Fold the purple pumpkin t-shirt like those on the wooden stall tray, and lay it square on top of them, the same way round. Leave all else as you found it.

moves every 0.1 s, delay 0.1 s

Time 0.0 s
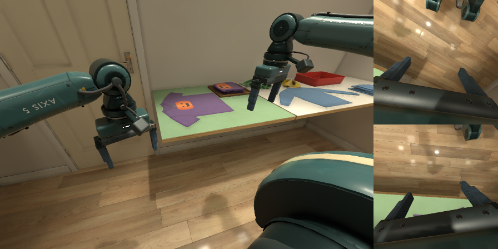C535 R569555359500600499416500446110e610509298 L468574318501600500416500446110e414531267 E467534

hold
R500498500 L500498500
R500493500e500493500 L500493500e500493500
R500487500e500486500 L500486500e500486500
R500481500e500481500 L500481500e500481500
R500476500e499479500 L500477500e501478500
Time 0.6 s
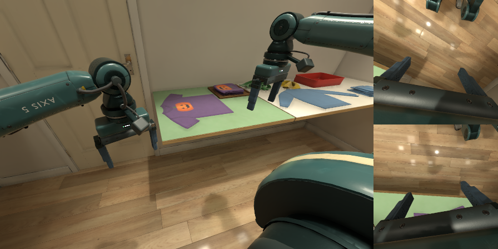C535 R569554359500600499416500446110e610509298 L468573318501600500416500446110e414531267 E467534

R500476500e499479500 L500476500e501478500
R500479500e500480500 L500478500e500480500
R500480500e500480500 L500480500e500480500
R500480500e500480500 L500481500e500480500
R500480500e500480500 L500480500e500480500
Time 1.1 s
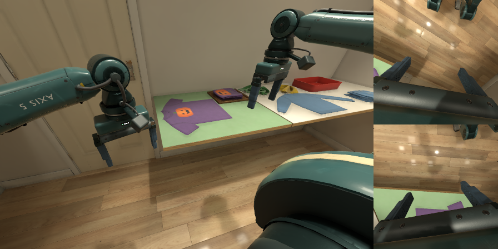C535 R569553359500600499416500446110e610509298 L468572318501600500416500446110e414531267 E467534

R500479500e500479500 L500480500e500480500
R500480500e500479500 L500480500e500480500
R500481500e500480500 L500481500e500480500
R500480500e500480500 L500480500e500480500
R500480500e500480500 L500480500e500480500
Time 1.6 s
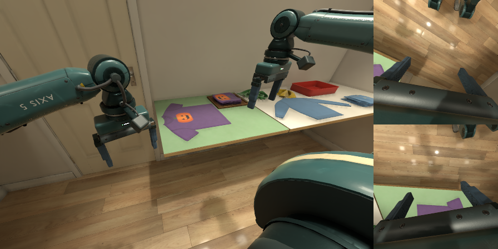C535 R569553359500600499416500446110e610509297 L468572318501600500416500446110e414531267 E467534

R500481500e500480500 L500481500e500481500
R500482500e500481500 L500482500e500481500
R500484500e501483500 L500484500e500483500
R500490500e502486500 L500489500e499487500
hold
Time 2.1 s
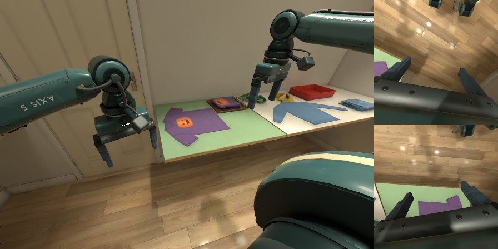C535 R569555359500600499416500446110e610509298 L468573318501600500416501446110e414531267 E467534

hold
hold
R500498500
hold
hold
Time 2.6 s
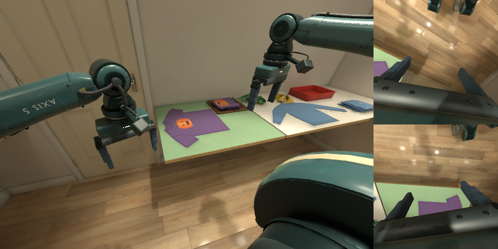C535 R569555359500600499416500446110e611509298 L468574318501600500416500446110e414532267 E467534

B502498499
B505495498
B509491496
B512487494
B515484493
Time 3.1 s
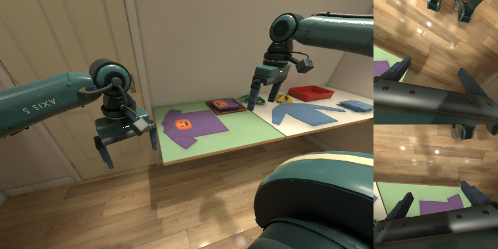C535 R569555359500600499416500446110e611509298 L468574318501600500416501446110e414532267 E467534

B517481492
B520478490
B523476489
B526473488
B528470487
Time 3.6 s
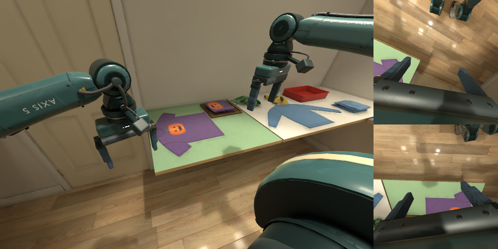C535 R569555359500600499416500446110e611509298 L468574318501600500416501446110e414532267 E467534

B529468485
B531467485
B533465484
B534463484
B535462483
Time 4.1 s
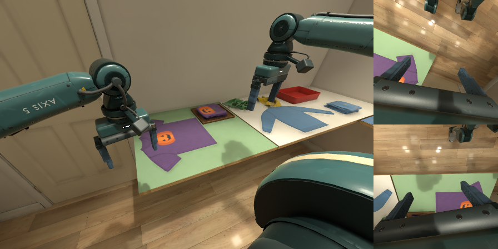C535 R569555359500600499416500446110e610509296 L468574318501600500416501446110e413531264 E467534

B536461482
B536460482
B537460482
B537460482
B536461482
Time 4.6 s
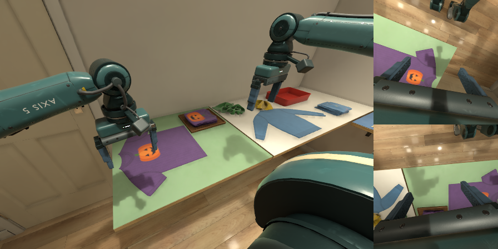C535 R569555359500600499416500446110e609509295 L468574318501600500416500446110e413531263 E467534

B536461483
B535462484
B534463484
B532465484
B530467485
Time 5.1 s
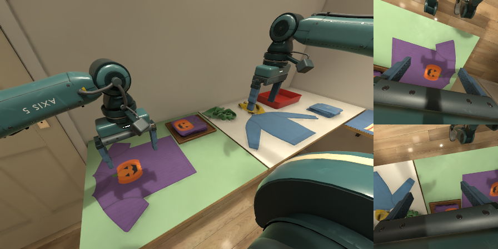C535 R569555359500600499416500446110e609509295 L468574317501600500416500446110e413531264 E467534

B529469486
B527471487
B524474488
B522477489
B520479491
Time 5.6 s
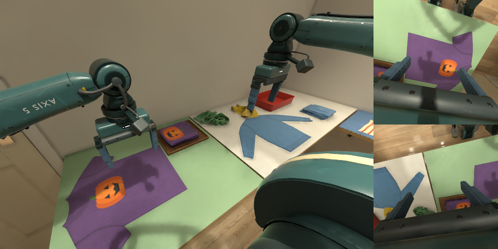C535 R569555359500600499416500446110e610509297 L468574317501600500416500446110e413531267 E467534

B517482492
B514485493
B510489495
B507493497
B504496498
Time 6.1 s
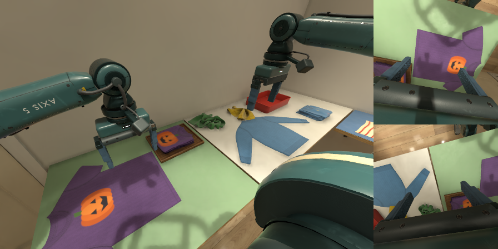C535 R569555359500600499416500446110e610509297 L468574317501600500416500446110e413531266 E467534

hold
hold
hold
hold
hold
